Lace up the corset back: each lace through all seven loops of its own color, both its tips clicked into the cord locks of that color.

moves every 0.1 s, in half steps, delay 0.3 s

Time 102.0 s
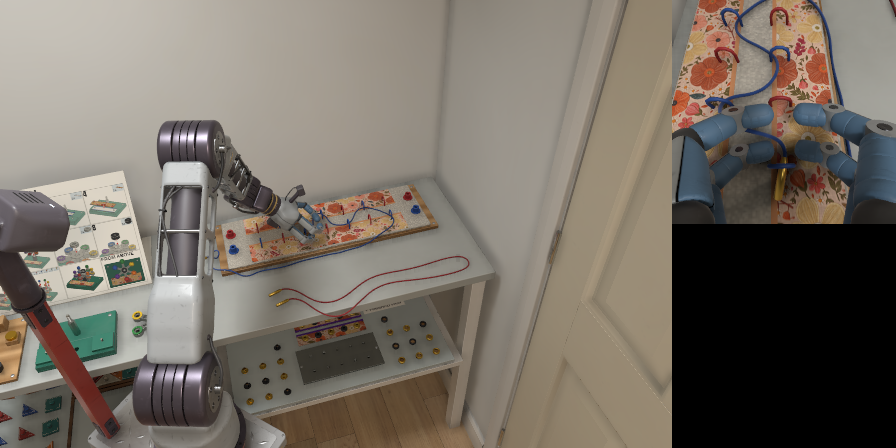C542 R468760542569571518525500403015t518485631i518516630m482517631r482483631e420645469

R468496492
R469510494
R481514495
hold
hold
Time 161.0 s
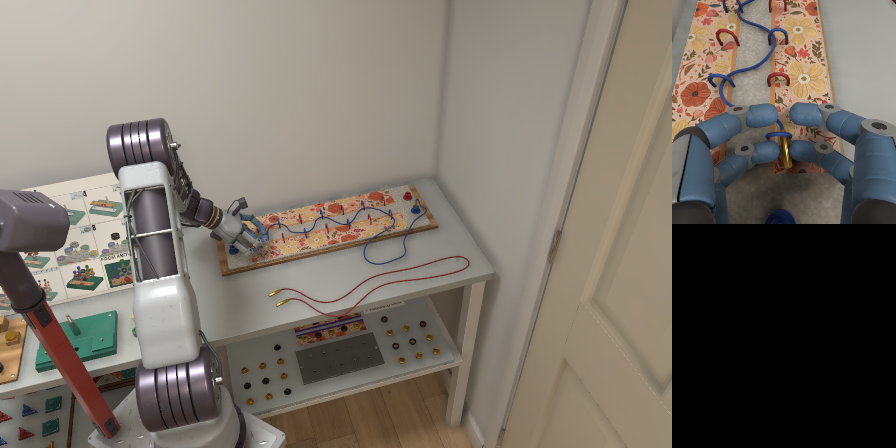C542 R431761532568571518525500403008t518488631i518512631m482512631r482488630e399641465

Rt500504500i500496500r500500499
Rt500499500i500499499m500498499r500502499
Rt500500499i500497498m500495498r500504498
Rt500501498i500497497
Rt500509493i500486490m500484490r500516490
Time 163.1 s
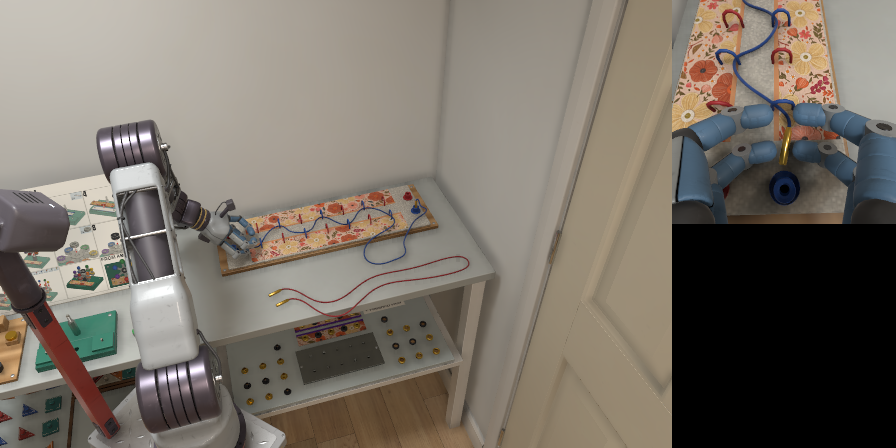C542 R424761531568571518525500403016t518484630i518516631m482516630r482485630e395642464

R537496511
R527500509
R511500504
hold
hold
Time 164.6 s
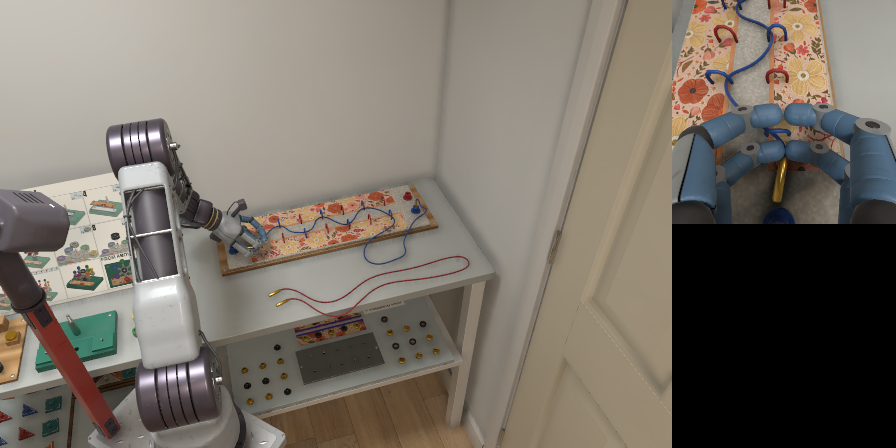C542 R431762531568571518525500403000t518492631i518508631m482508631r482493631e399641465

Rt500505500i500494499m500498499
Rt500506499m500498498r500502498
Rt500507494i500488491m500488492r500512492
R500500500t500515487i500477481m500477483r500523483
R499490498t500521480i500468469m500468471r500531471
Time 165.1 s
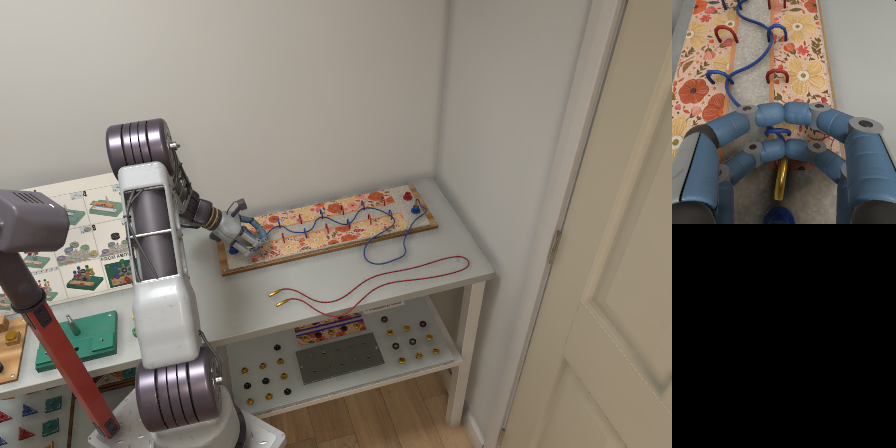C542 R431761531568571518525500403000t518494633i518506634m482507633r482494633e399641465

R496478498t500522479i500467467m500466468r500533467
R496466498t500522480i500467468r500533467
R494460499i500467469
R488456497t500521481
R481456495500498497500
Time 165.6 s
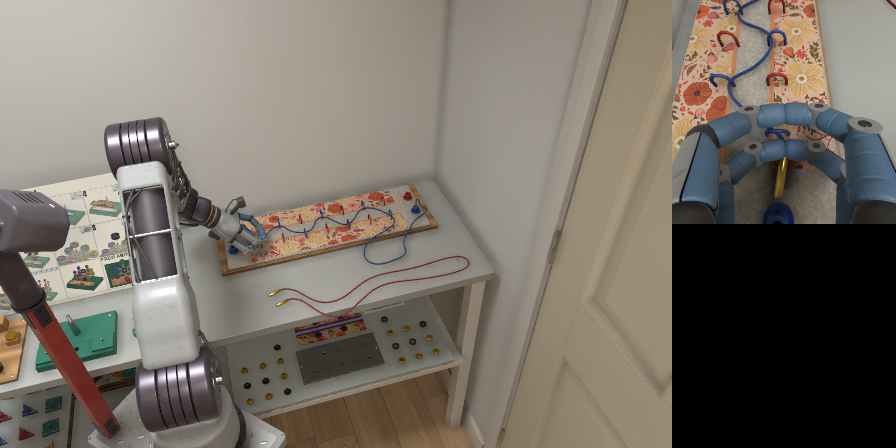C542 R430759531568571518525500403000t518496631i518505631m482506632r482494632e399640464

R480466498503488490500
R478478502505478483500
R480486503507472479500
R480488503508470478500
R480488501511470478500
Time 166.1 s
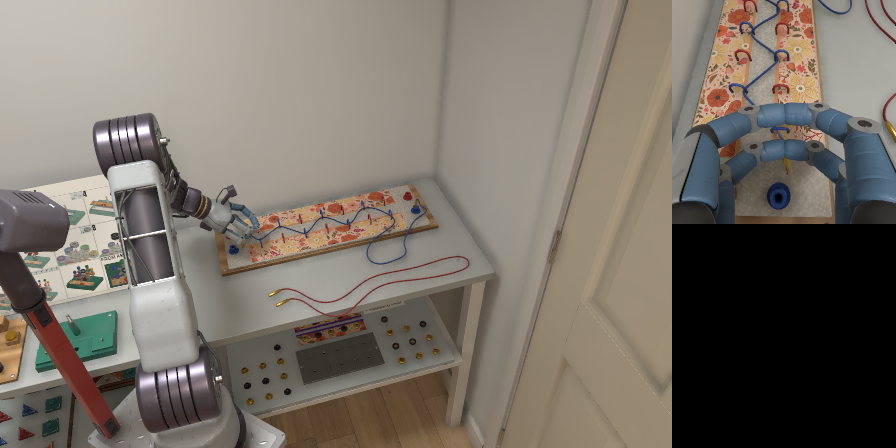C542 R427749531570568522530500405000t518496631i518505631m482505632r482495632e398634458

R478488502512470480500
R480488501512470480500
R480490501513470482500
R479490499515470483500
R480490501515470483500
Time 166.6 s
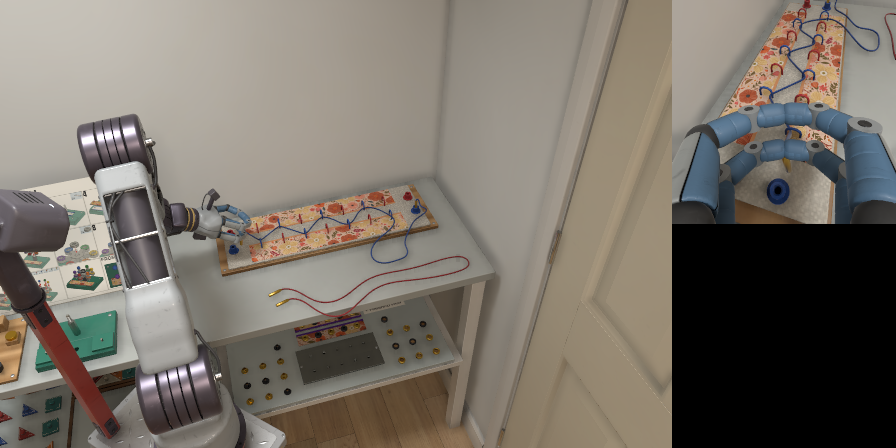C542 R422745532573553544552500414000t518496631i518505631m482505632r482495632e392633455

R480490501515470483500
R479490499516470485500
R479488499517470486500
R480490498517472486500
R486492498517476489500
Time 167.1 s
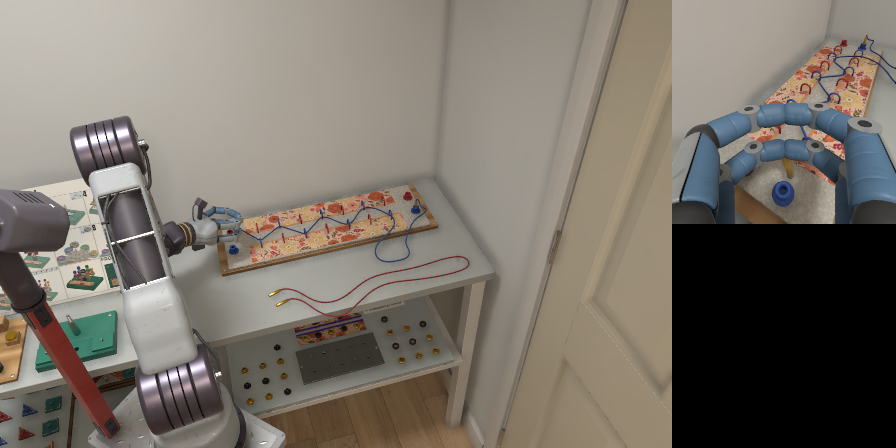C542 R416742533563533570574500433000t518496631i518505631m482505632r482495632e389634455

R489496499512482493500
R501502502
R510510503502496499500
R512514503
R510514503
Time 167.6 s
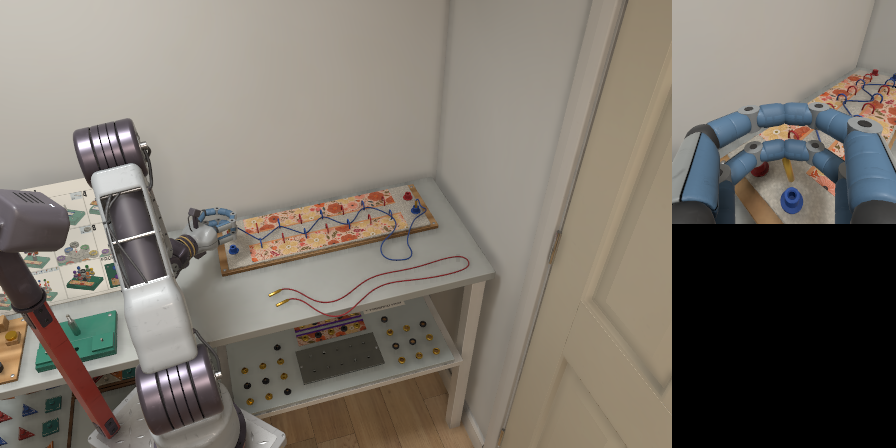C542 R412740533550517585586500450000t518496631i518505631m482505632r482495632e388637458

R507508502
hold
hold
hold
hold
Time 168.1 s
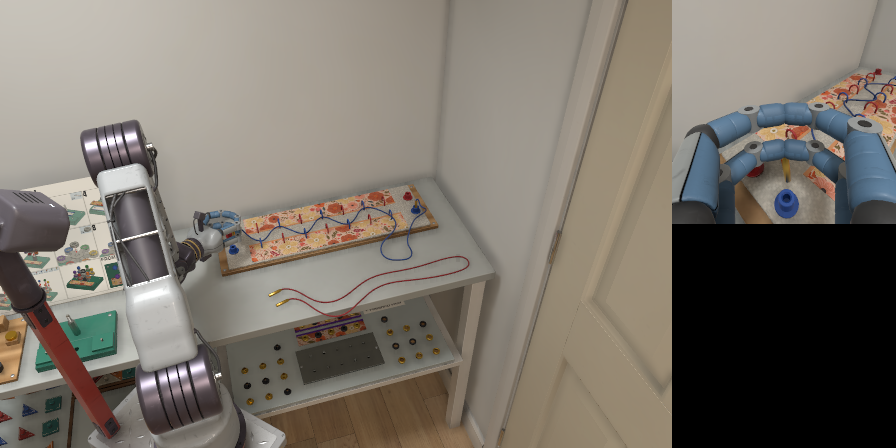C542 R414742533549517586587500450000t518496631i518505631m482505632r482495632e390640461

hold
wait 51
R490504487
R481508479
R485510484
R496512495
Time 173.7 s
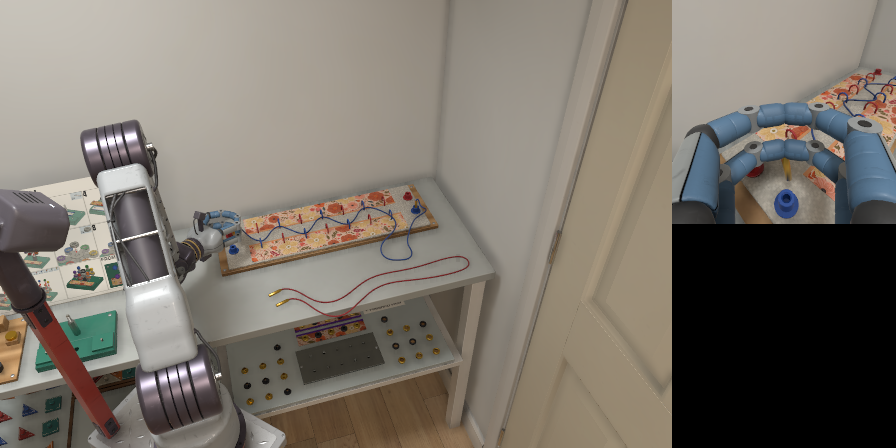C542 R414742533549517586587500450000t518496631i518505631m482505632r482495632e390640461

R501512502
R502510503
R502510503
R502510503
R501510504
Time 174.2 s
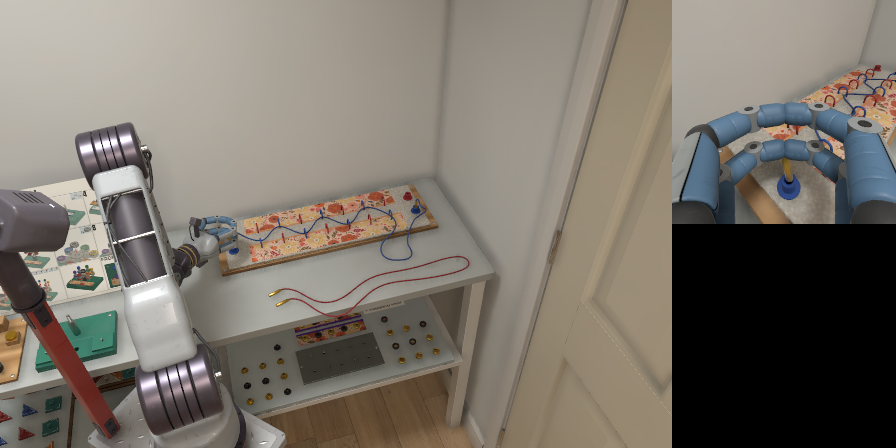C542 R412745531549517586587500450000t518496631i518505631m482505632r482495632e387641461

R501506502
R502506499
R502506496
R502508496
R502508496
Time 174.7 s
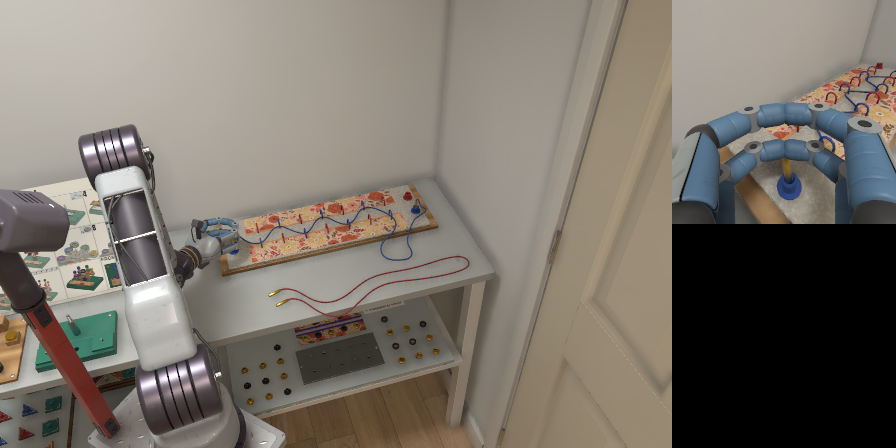C542 R412747531549517586587500450000t518496631i518505631m482505632r482495632e387643463

R502510496
R502510496
R502508499
R502508499
R500508500
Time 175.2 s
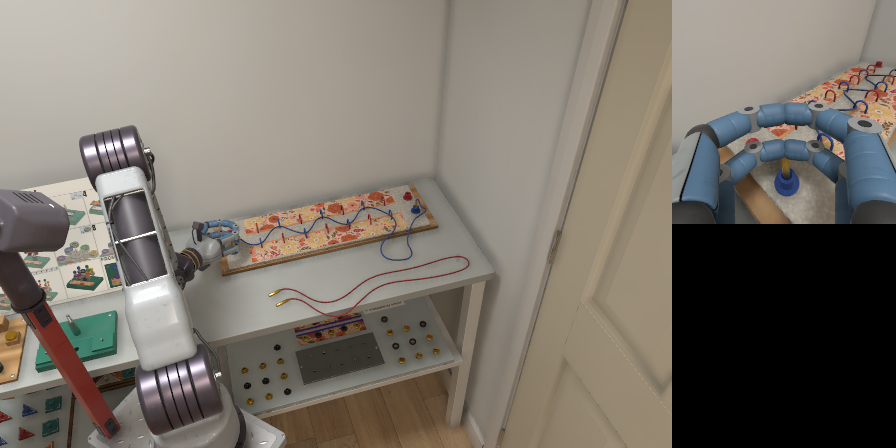C542 R413749531549517586587500450000t518496631i518505631m482505632r482495632e386645464

hold
hold
hold
hold
hold
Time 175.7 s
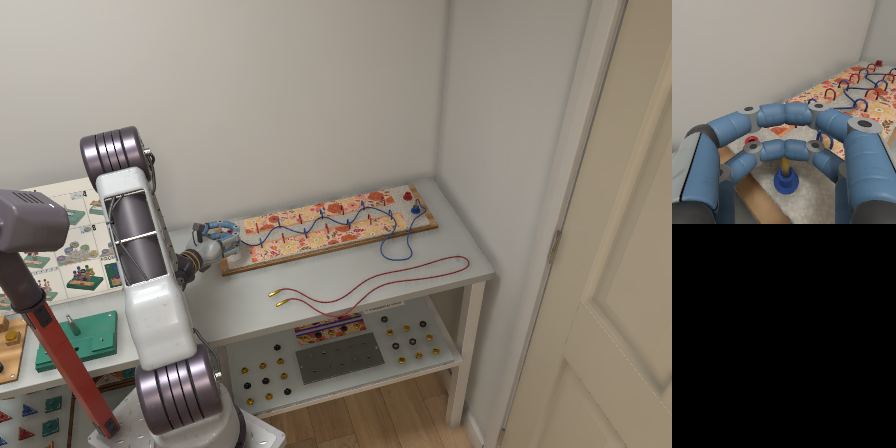C542 R413749530549517586587500450000t518496631i518505631m482505632r482495632e386645464

R502512499
R502516499
R502520499
R502520499
R501518502
R501520502m500468469
Rr500533468
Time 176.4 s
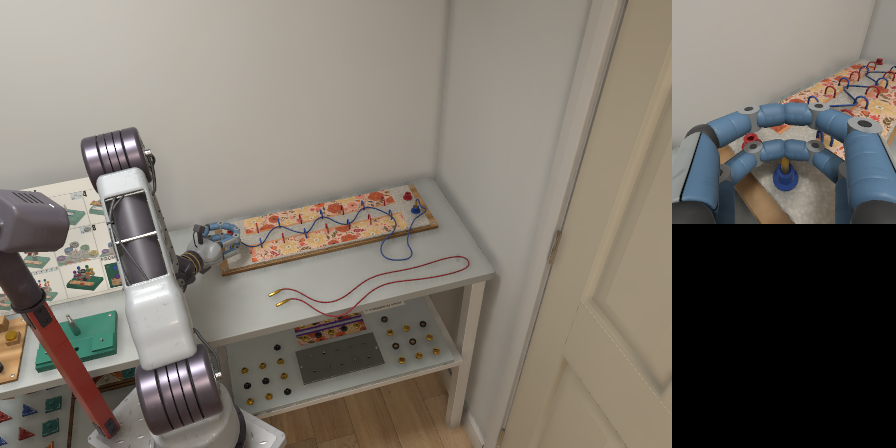C542 R413750530549517586587500450000t518496631i518505631m482505632r482495632e386646465

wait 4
R502508499m500468470
R502500499t500514487i500476479m500476479r500525478
R500500500t500500496i500494493m500494493r500506492
R500500500t500490500i500509499m500509499r500491498
R500500500t500489501i500511500m500511499r500489499
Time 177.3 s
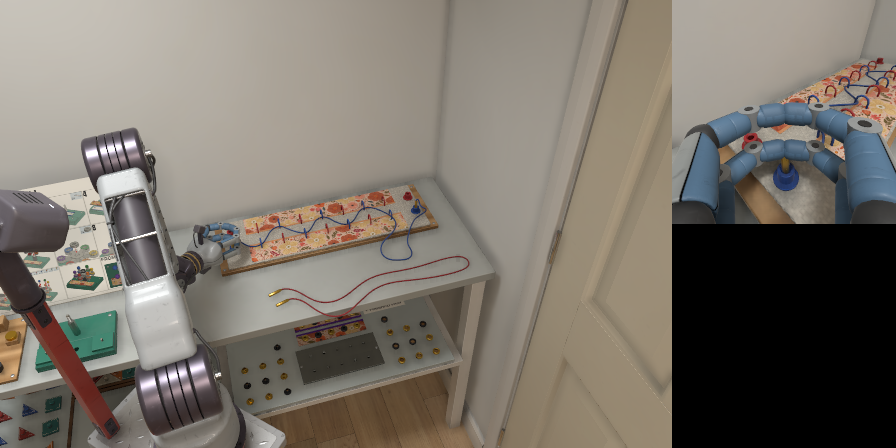C542 R413751530549517586587500450000t518496631i518505631m482505631r482495632e386646465

R499498498m500513501r500488500
R497488493m500508501r500493501
R493476488t500499500m500502501r500498501
R492466483i500501500r500501501
R492464486m500498500
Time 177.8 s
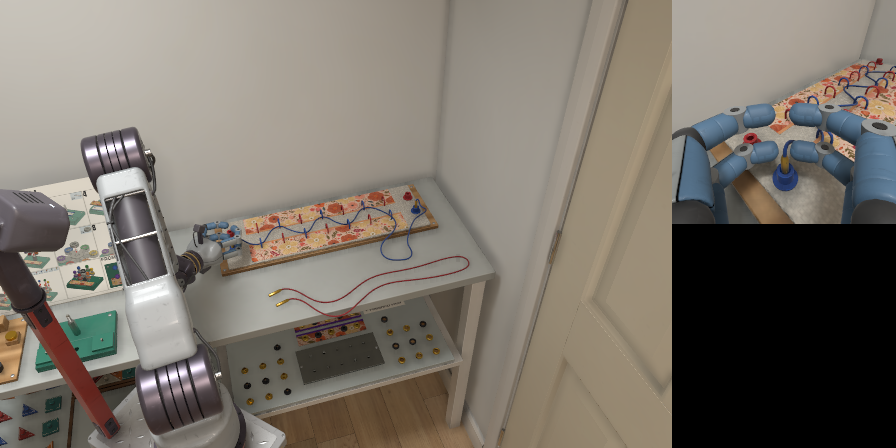C542 R413750530549517585587500450012t518485631i518514630m482515630r482485630e386646465

R495474491r500501500
hold
hold
hold
R505490483495506504500
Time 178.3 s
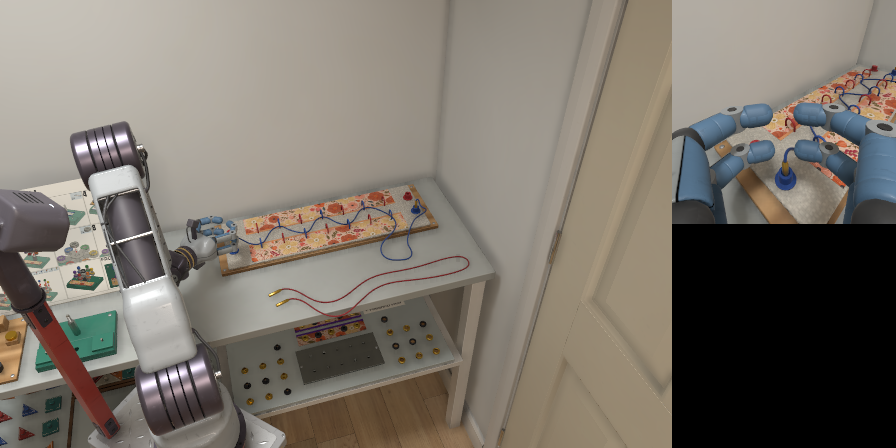C542 R411743527549517586587500450016t518484631i518516631m482516631r482484631e386639459

R511482466488512507500
R523478451482518512500
R540484448478522515500
R553492448477524519500
R562504453477524519500
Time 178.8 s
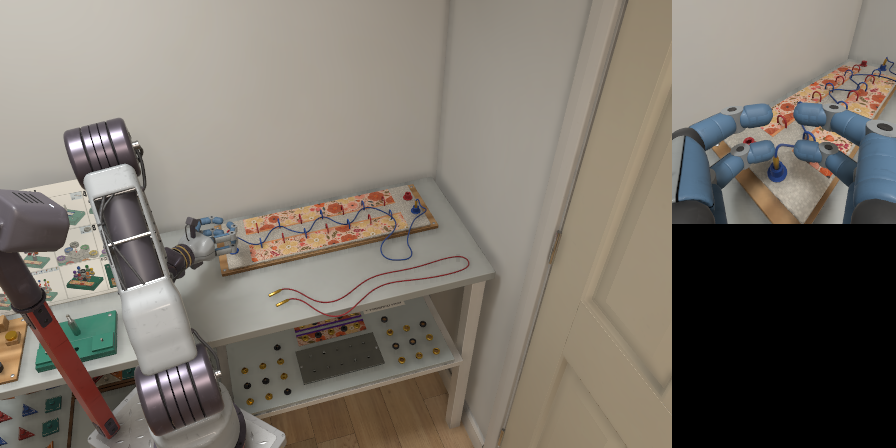C542 R412741522553523582584500446016t518484631i518516631m482516631r482484631e386635454

R569516458478526520500
R575524463478526520500
R579530465479524522500
R581536464480524523500
R579546465480524523500
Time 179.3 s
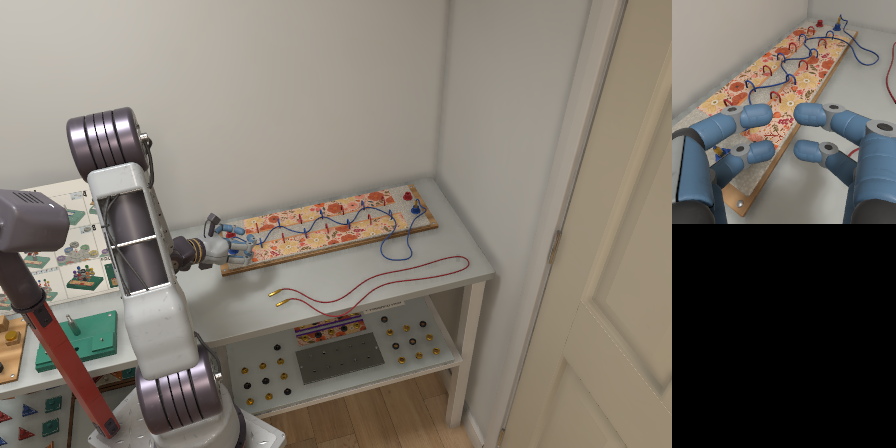C542 R426741510562545565572500431016t518484631i518516631m482516631r482484631e396623442

R573556467482522522500
R552562476490516516500
R528560488495510509500
R510548497
R503532500
